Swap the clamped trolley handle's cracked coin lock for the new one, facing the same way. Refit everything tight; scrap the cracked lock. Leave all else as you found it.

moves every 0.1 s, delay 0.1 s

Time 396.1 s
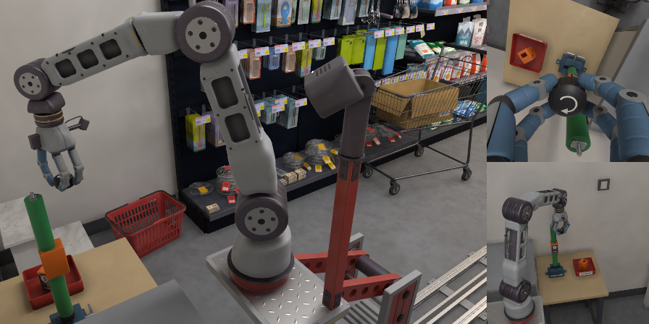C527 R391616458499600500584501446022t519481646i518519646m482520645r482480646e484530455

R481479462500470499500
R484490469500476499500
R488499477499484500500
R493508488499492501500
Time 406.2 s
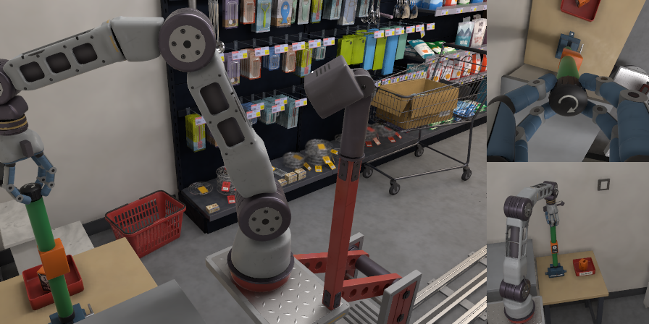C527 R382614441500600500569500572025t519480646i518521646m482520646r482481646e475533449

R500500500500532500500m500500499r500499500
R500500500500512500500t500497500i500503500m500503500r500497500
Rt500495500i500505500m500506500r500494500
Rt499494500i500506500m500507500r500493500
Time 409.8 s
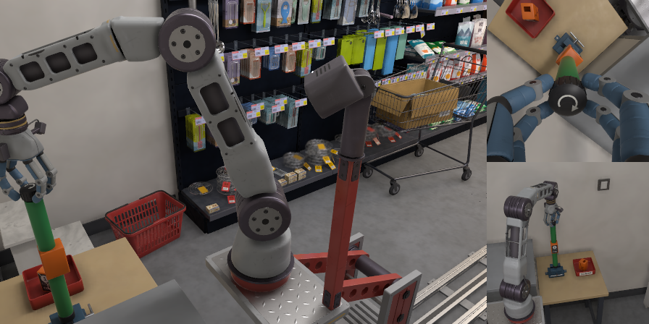C527 R382614441500600500599500487031t518477646i518523646m482524646r482476646e475533449

R500500500500541500500i500496500m500496500
R500500500500553500500t500502500i500499500m500499500r500501500
R500500500500555500500t500508498i500492497m500492497r500509497
R500500500500555500500t500513496i500484494m500485494r500516494
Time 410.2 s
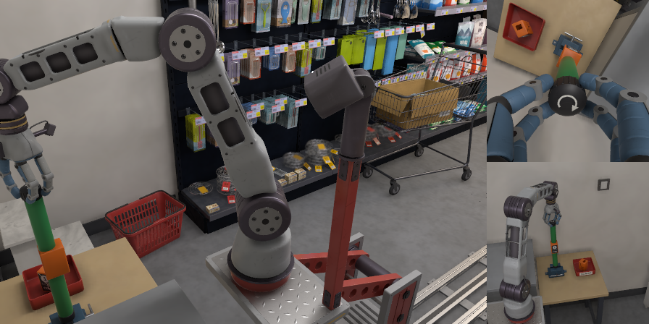C527 R382614441500600500581500442028t518477646i518521646m482521646r482479646e475533449

R500501500500555500500t500513495i500481493m500482493r500519493
R500500500500556500500
R500500500500556500500
R500500500500555501500
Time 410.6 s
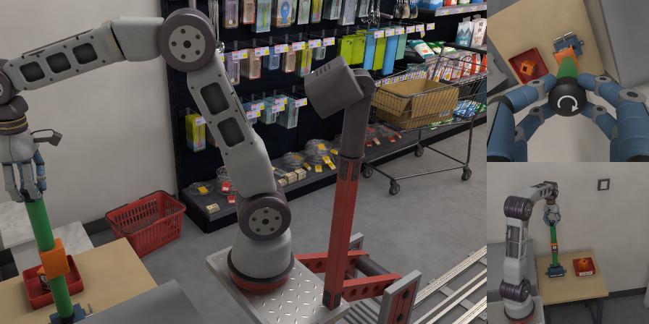C527 R382614441500600500512500401022t519480645i518519646m482519645r482480646e475533449

R501500500500555501500
R501500500500556500500
R501500500499556500500
R501500499500555500500
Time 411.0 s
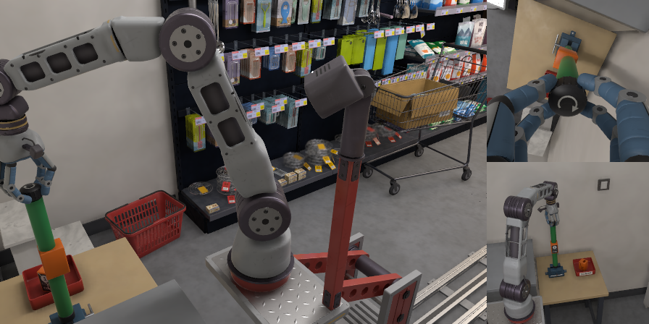C527 R382614441500600500434500425022t519481645i518519646m482519645r482481646e475533449

R501499499500555500500
R500499499500555500500
R500500499500555500500
R501500499500556501500
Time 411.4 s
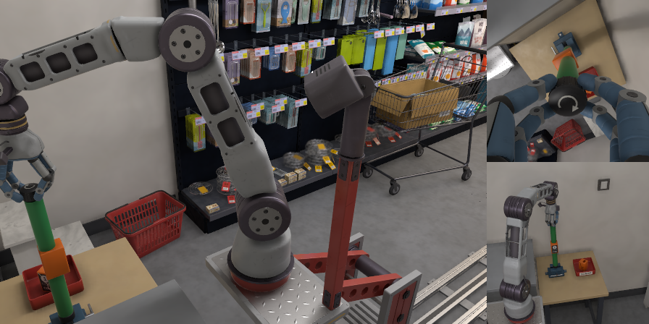C527 R382614441500600500400500498022t519481645i518519646m482519645r482481646e475533449

R501500499500556501500
R500500499500555500500
R500500499499555500500
R500500499500555500500
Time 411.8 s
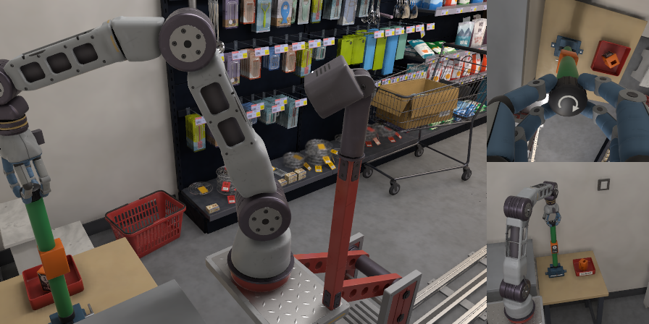C527 R382615441500600500432500573022t519481645i518519646m482519645r482481645e475533449

R500500499500555500500
R500500499500556501500
R500500499500556501500t500509497i500484494m500486495r500514495
R500500499500555500500t500504499i500493498m500494498r500506498
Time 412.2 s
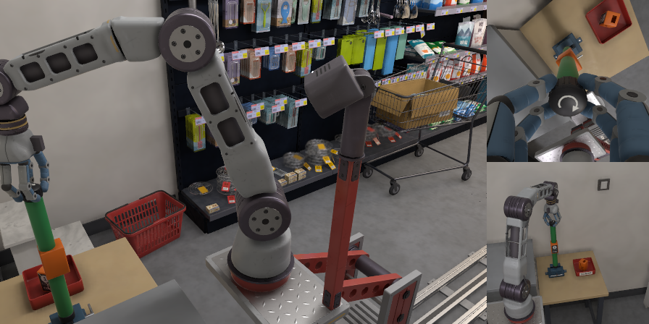C527 R382615441500600500509500600022t519481645i518519646m482519645r482481645e475533449

R500500499500555500500t500499500i500500501m500501500r500500501
R500500499500555500500i500501500r500499500
R500500499500554500500t500499500
R500500500500537500500i500500499m500501500r500499500
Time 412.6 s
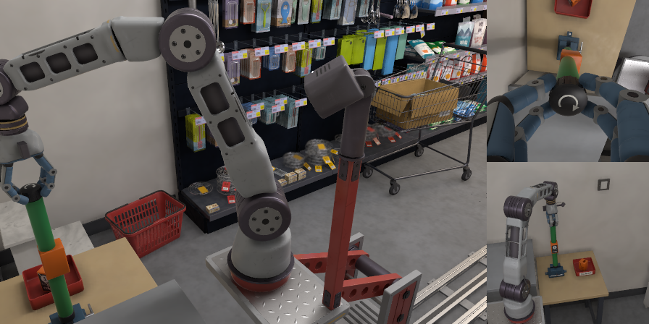C527 R382614441500600500579500561026t519479646i518521647m482521646r482480646e475533449

R501500500500515500500t500498500i500502500m500502500r500498500
Rt500496500i500504500m500504500r500496500
Rm500503500
R500500500500498500500m500501500
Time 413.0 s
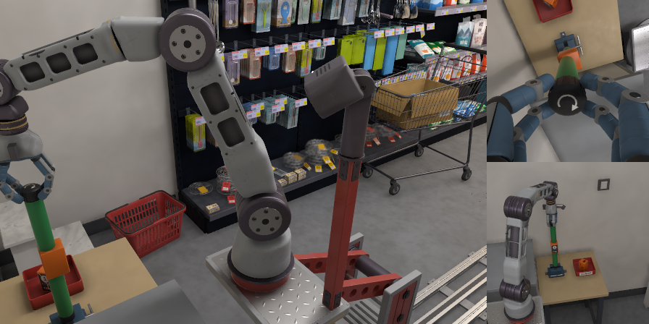C527 R382614441500600500595500531030t519477646i518523646m482523646r482478646e475533449

R500500500500481500500i500502500m500501500r500498500
R499500500500459500500t499499500m500502500
R499500500500448500500t499499501m500502501r500498501
R500500500500445500500t500499501
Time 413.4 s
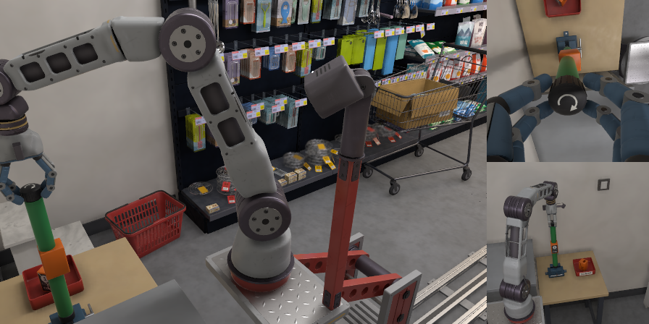C527 R382614441500600500581500558035t519475646i518526646m482525646r482475646e475533449

R500500500500445500500t500499501m500501501
R500500500500445500500t500499500i500501500
R500500500500445500500
R500500500500445499500
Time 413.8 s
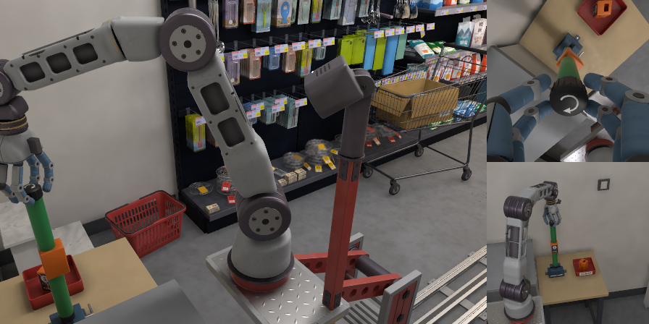C527 R382614440500600500512500599037t518473647i518526646m482527647r482473647e475533449

R500500500500445499500
R500500500500444500500
R500500500500444500500
R500500500500445500500
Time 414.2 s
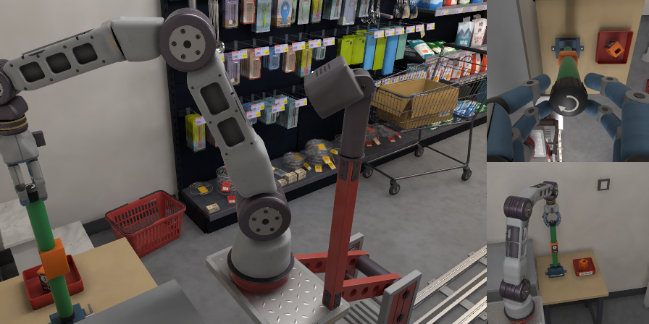C527 R382614440500600500434500575038t518473647i518527646m482527647r482473647e475533449

R500500500500445500500
R500500500500445500500
R500501500500445499500
R500500500500445499500
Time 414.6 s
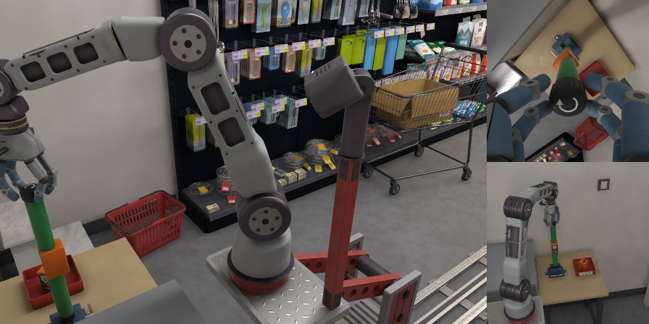C527 R382614440499600500400499502038t518473647i518527646m482527647r482473647e475533449

R500500500500445500500
R500500500500445500500
R500500500500444500500
R500500500500444500500
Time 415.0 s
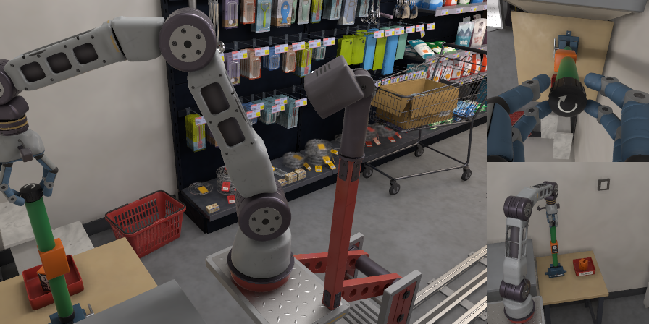C527 R382614440500600500431500427038t518473647i518527646m482527647r482473647e475533449

R500500500500445500500
R500500500500445500500
R500500500501445500500
R500500500501445500500
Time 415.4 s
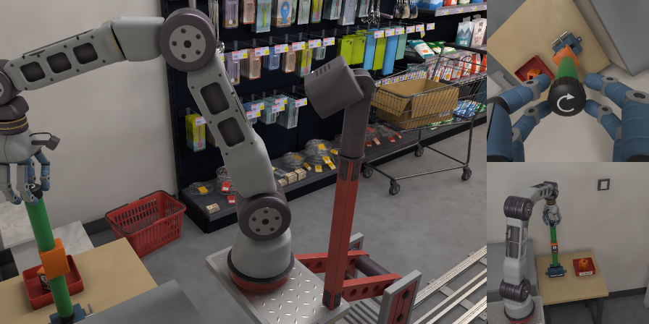C527 R382615440500600500508500400038t518473647i518527646m482527647r482473647e475533449

R500500500500445500500
R500500500500445500500t500501500m500499500r500502500
R500500500500445500500t500504500i500496500m500495500r500505500
R500500500500446499500t500505500r500506500
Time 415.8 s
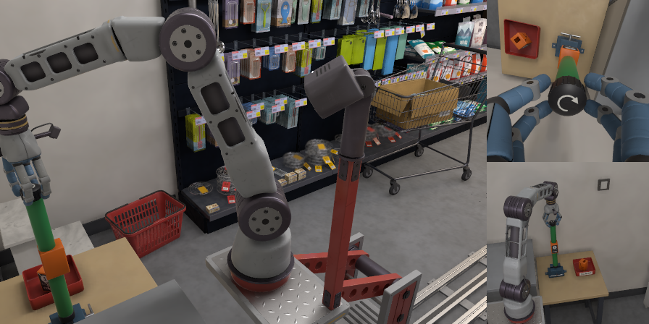C527 R382614441499600500579500439038t518473647i518527646m482527647r482473647e475533449

R500500500500463500500t500505500i500496500m500495500r500506500
R500500500500487500500t500505500i500496500m500495500r500505500
R500500500500516500500t500499500i500496500
R500500500500541500500t500499500i500496501m500499500r500501500
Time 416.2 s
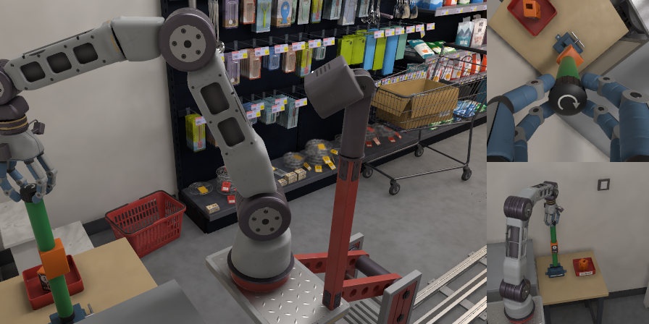C527 R382614441500600500599500488029t518478647i518523646m482521647r482479647e475533449

R500500500500553500500t500506498i500495498m500492497r500507497
R500500500500555500500t500512496i500487495m500485494r500516494
R500500500500555500500t500516495i500481492m500479492r500522491
R500500500500555500500t500514495
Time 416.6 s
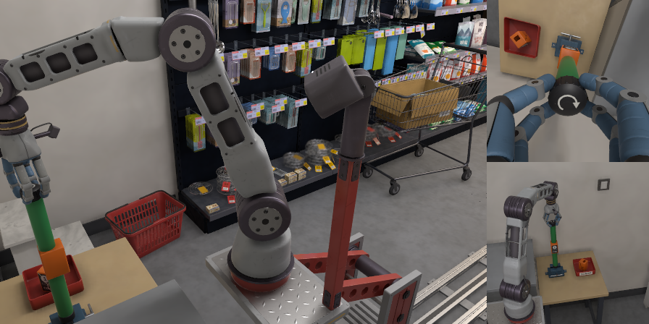C527 R382615441500600500567500426025t519479646i518520646m482519646r482481647e475533449

R500500500500555500500m500481493
R501499499500556500500
R501499499500556500500
R501500499500555500500r500520492
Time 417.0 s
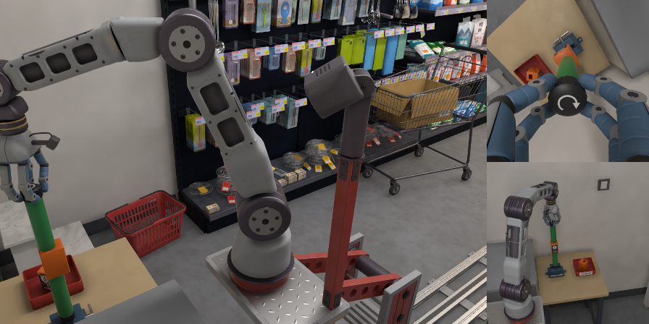C527 R382615441500600500490500400023t519480646i518519646m482518646r482481646e475533449

R501500499500555500500
R501499499500555500500
R501499499500556501500
R501500499500556501500
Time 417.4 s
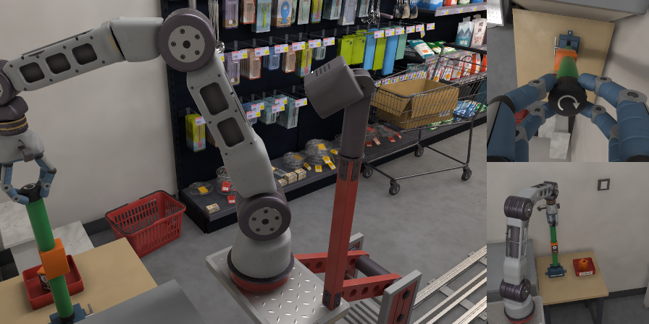C527 R382615441500600500420500440023t519480646i518520646m482518646r482481646e475533449

R500500499499555500500
R500499499499555500500
R500499498500555500500
R500500498500555501500
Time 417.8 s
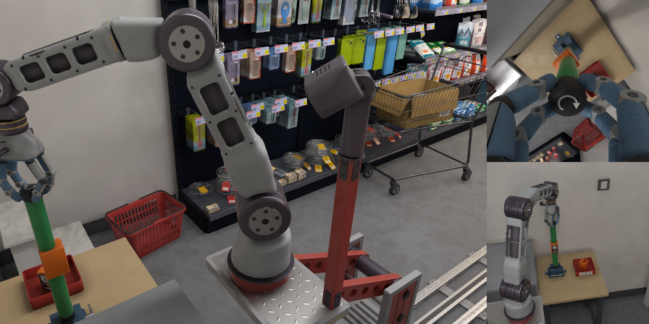C527 R382615441500600500402500519023t519481646i518520646m482518646r482482646e475533449

R500500498500556501500
R500499499500556500500
R500499499500555500500
R499500499500555501500
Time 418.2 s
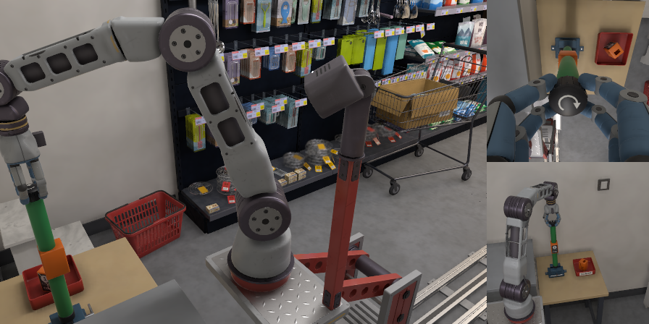C527 R382615441500600500449500586023t519481646i518520646m482518646r482482646e475533449

R499500499500555501500i500483494
R499499499500556501500t499510497i500485495m500484494r500517494
R500499499500556500500t500504499i500493498m500493498r500507498
R500500499500555500500t500499500i500499500m500499500r500499500
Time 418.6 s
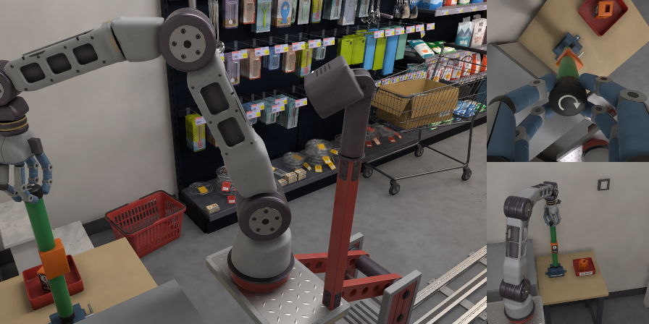C527 R382615441500600500529500596023t519481646i518520646m482519646r482482646e475533449

R500500500500555501500i500500499m500501500
R500500500500554501500i500500499
R500500500500537500500t500500499i500501500m500501500r500499500
R500500500500515500500t500498500i500502500m500502500r500498500
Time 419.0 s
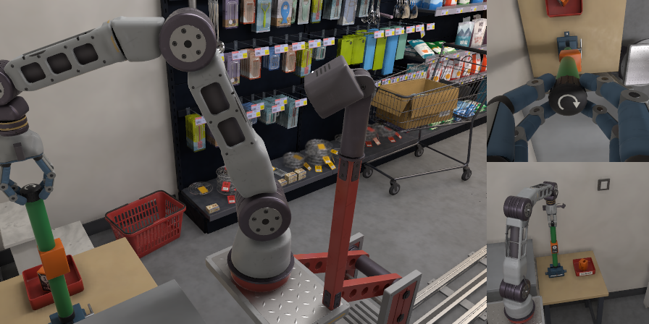C527 R382615441500600500590500543027t519479646i518522646m482520647r482480647e475533449

Rt500494500i500506500m500507500r500493500
Rt499493500i500507500m500508499r500492499
Rt499496501m500505500r500494500
R500500500500494500500i500501500r500498500
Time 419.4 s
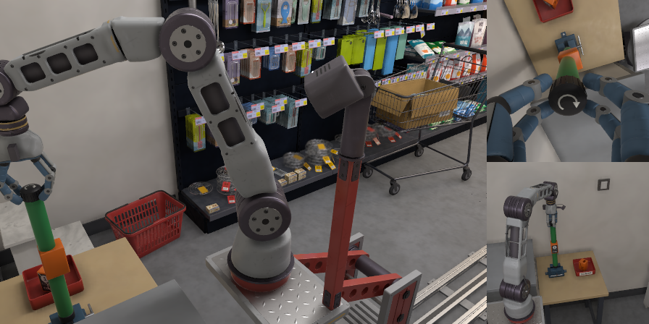C527 R382615441500600500595500531037t519473646i518526646m482526646r482475647e475533449

R500500500500476500500t500501500
R500500500500459500500m500499500r500501500
R500500500500453499500
R500500500500453499500
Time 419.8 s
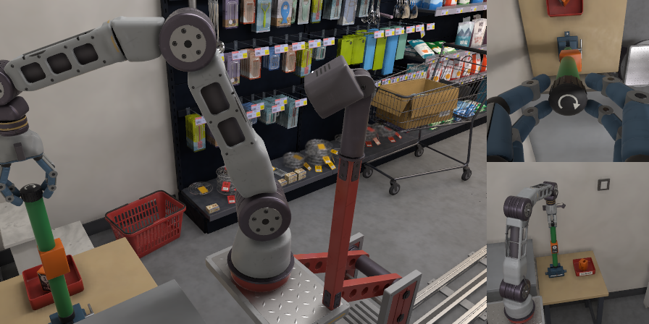C527 R382615441499600500580500561039t518473647i518528646m482528647r482472647e475533449

R499500500500452500500
R500500500500452500500
R500500500500452500500
R500500500500452500500
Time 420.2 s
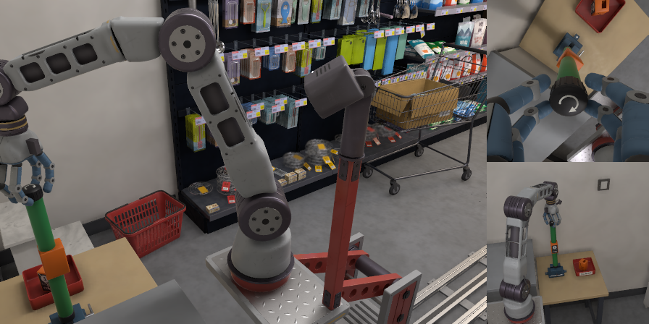C527 R382615441500600500520500598039t518473646i518528646m482527647r482473647e475533449

R500500500500452500500
R500500500500453500500
R500500500500453500500
R500500500500452500500t500502500i500499500m500498500r500502500
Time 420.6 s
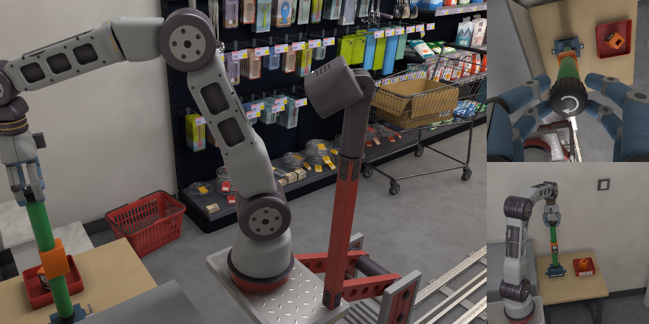C527 R382615440500600500450500587039t518473646i518528646m482527647r482473647e475533449

R500500500500452499500t500505500i500495500m500494500r500506500
R500500500500458499500t500509500i500492500m500491500r500509500
R500500500500476500500t500510500i500489500m500490500r500510500
R500500500t500505500m500501500r500499500
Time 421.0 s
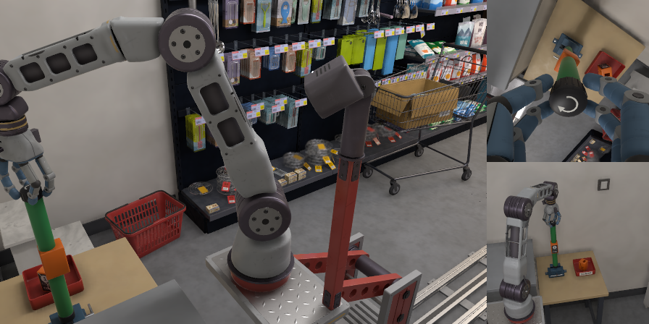C527 R382615440500600500406500535030t518478646i518524646m482523647r482477647e475533449

Rt500502499i500497499m500495498r500505498
Rt500515493i500479491m500476489r500524489
R500500500500506500500t500524488i500468483m500464481r500537481
R500500500500524500500i500468484
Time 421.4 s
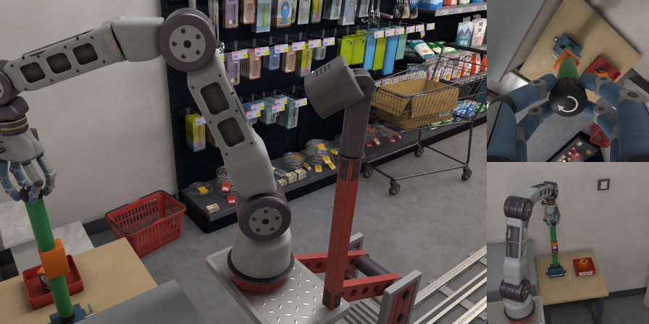C527 R382615441500600500404500529023t519481646i518520646m482520646r482479646e475533449

R500499500500541500500t499523489i500469484m500465482r500534483
R500499500500548500500t499523489i500468484m500465482
R500499500500549500500i500467483m500464481r500535482
R500499500500548500500t499524488r500535481
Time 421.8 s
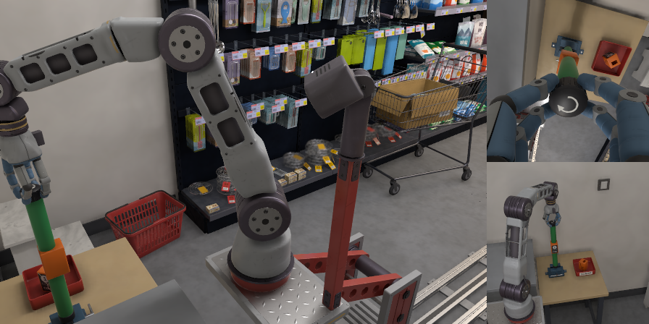C527 R382615441500600500431500573020t519483645i518519645m482519646r482481646e475533449

R500499500500548501500
R500499500500549501500
R500499500500549500500t499526487i500464480m500461478r500538479
R500499499500549500500t499529484i500460476m500457474r500542475
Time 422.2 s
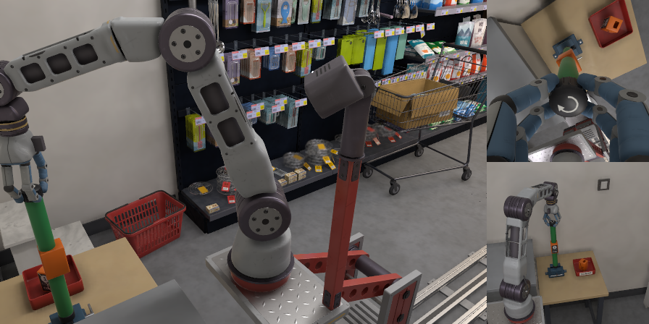C527 R382615441500600500497500600020t519483645i518519645m482519646r482481646e475533449

R500499499500547500500i500459475m500456473r500542474
R500499500500544500500t499530483i500458473m500455472r500543473
R501499500500539500500
R501499499500532501500
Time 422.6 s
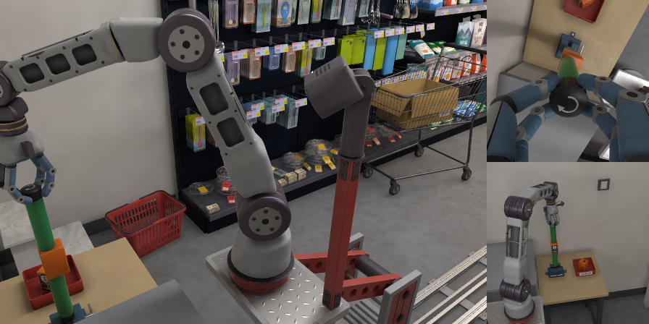C527 R382615441500600500563500578019t520484645i518519645m482519645r482482645e475533449

R501499499500523501500
R501498499500512500500
hold
hold
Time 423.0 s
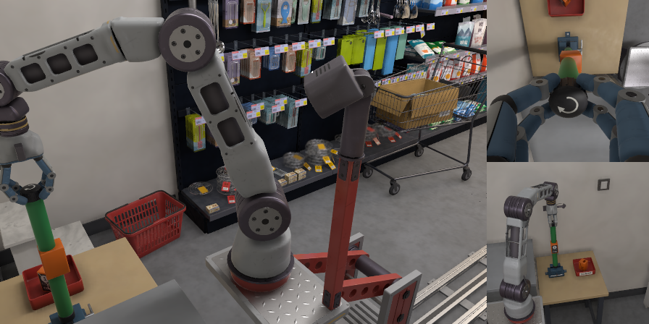C527 R382615441500600500584500555016t520485645i518517645m482520646r482481646e475533449

R501499499t498526485i500461476m500456474r500542474
Rt499513493i500476488m500472487r500527487
Rt499490501i500503499m500500499r500499499
R501500498t499478502i500520501m500517501r500482501
Rt499476502i500523502m500520501r500480501
R501499498t499496501i500509502m500505501r500494501
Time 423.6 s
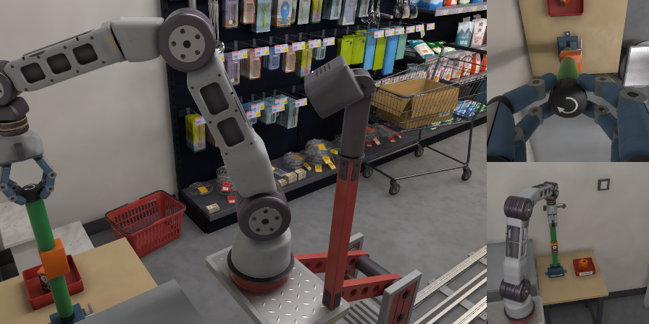C527 R382615441500600500584500554029t520476646i518521645m482524646r482477646e475533450

R500492500t499504500m500498500r500502500
R500483501t499504500i500497500m500497500r500503500
R502474502t500495500i500503500m500504500r500496500
R505468504t500491500i500507500m500508500r500492500
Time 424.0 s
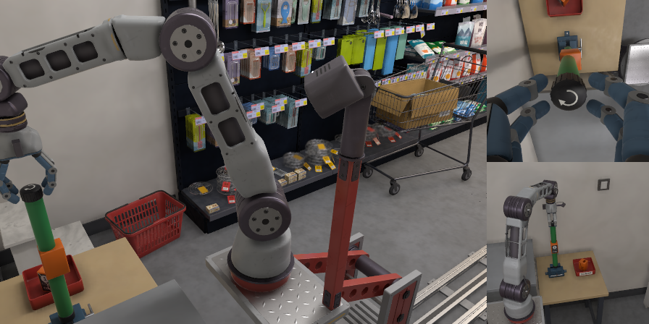C527 R382611440500600500585500552046t519470647i518532647m482531647r482469647e476533449

R512467508t500489500i500510500m500511500r500489500
R519470513
R524477516
R525484517
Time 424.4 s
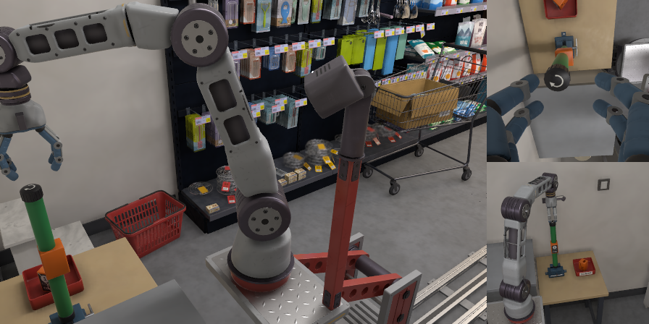C527 R387598444499600500585500552066t519458647i518541647m482541647r482459647e482531451

R521490514
R515495510
R507499505
R502500501
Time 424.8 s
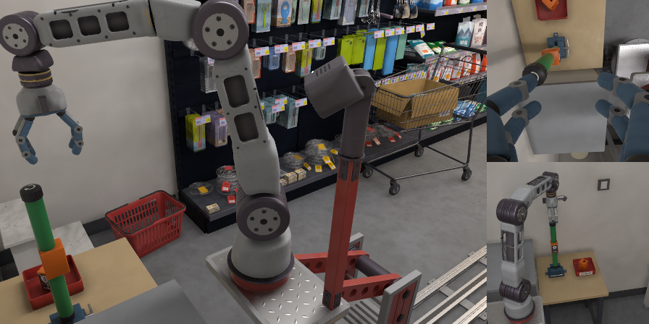C527 R396593450499600500585501552069t519457647i518542647m482543647r482457647e492528452

hold
hold
hold
hold
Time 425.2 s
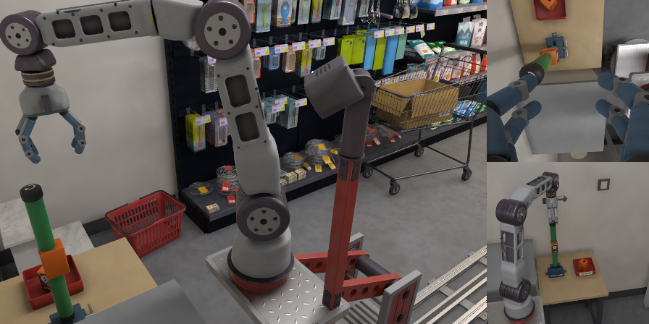C527 R397593450500600500585500552069t519457647i518542647m482543647r482457647e492528453

hold
hold
hold
hold
